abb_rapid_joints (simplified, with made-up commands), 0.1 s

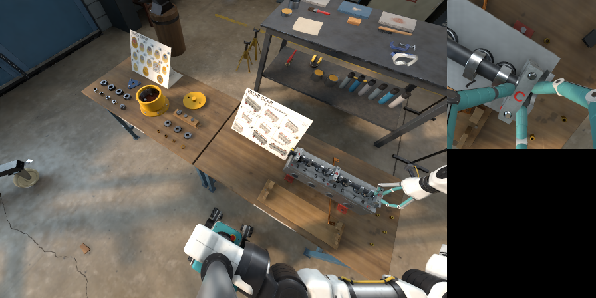R joints 108 68 -94 59 -90 99 -93, 573 -567 194, 1 1 -100, -9 -100 -1, 24, tips 0 -15 201, 17 11 199, -17 10 199. Torso joints 303. Base. Camera 96 17 1007, 39 21 -90, 46 -89 -1
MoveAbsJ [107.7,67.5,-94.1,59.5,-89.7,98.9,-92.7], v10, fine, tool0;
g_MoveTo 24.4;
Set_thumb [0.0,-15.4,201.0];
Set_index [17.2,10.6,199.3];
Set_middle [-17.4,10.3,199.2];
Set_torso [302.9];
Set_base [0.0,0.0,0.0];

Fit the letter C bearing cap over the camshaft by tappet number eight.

g_MoveTo 22.0;
Set_thumb [0.0,-14.4,201.0];
Set_index [17.2,9.6,199.3];
Set_middle [-17.4,10.3,200.2];
